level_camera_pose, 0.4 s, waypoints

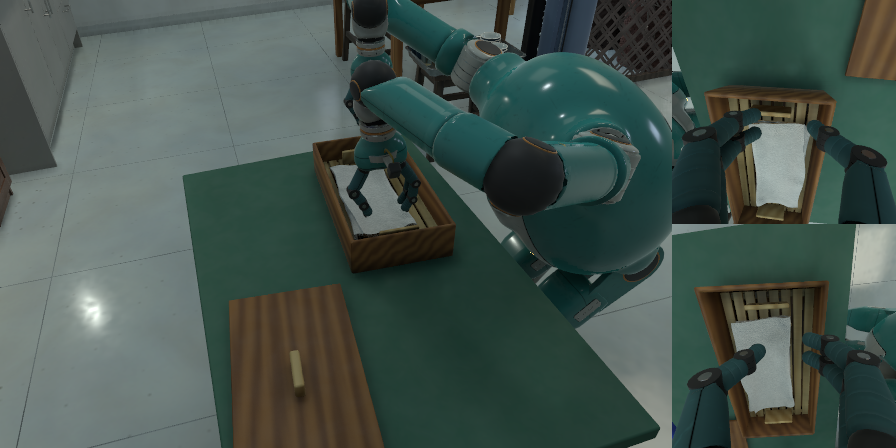R 58 554 1128, 2 100 0, 98 -2 22, 40, tips 0 -29 146, 12 28 146, -12 28 146. L 65 577 817, 9 100 2, -97 9 -20, 50, tips 0 35 145, 12 -33 147, -12 -33 147. Base. Camera 714, -3 60 80, 100 4 0
R515638532502600500598498522040t500500500i500500500m500500500 L516644454509600502403509480050t500500500i500500500m500500500 B500500500

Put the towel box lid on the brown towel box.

R505632545492600498597508522040t500499500 L504644432507600502402507480051
